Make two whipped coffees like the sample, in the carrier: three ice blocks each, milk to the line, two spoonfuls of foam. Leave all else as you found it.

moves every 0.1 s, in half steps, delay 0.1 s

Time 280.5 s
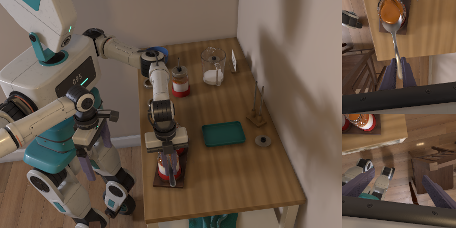C543 R423728449500600500474500403128e365662401 L478750452501600495599499512014e467692529

hold
hold
L498498500496500500500
L498494502492500499500
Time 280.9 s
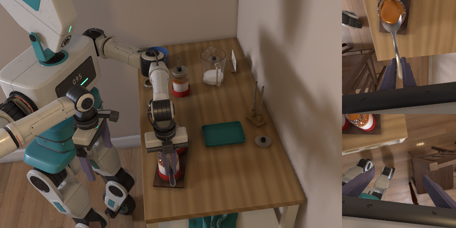C543 R423728449500600500474500403128e365662401 L478749452501600494599499512014e467692529

L500490502486500497500
L500484502478500498500
L501478506470502497500
L501472508464502498500
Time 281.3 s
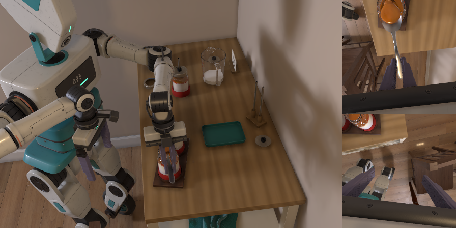C543 R423728449500600500474500403128e365662401 L478747452504598480599499512014e473693538

L499468508460500498500
L497468508457500496500
L495470515457502496500
L496474522457502496500
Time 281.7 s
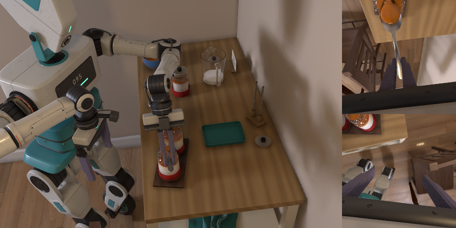C543 R423728449500600500474500403128e365662401 L478740454507587450599500512014e481699558

L497480528459500496500
L495480531459500496500
L493478533457500494500
L496478535457500494500
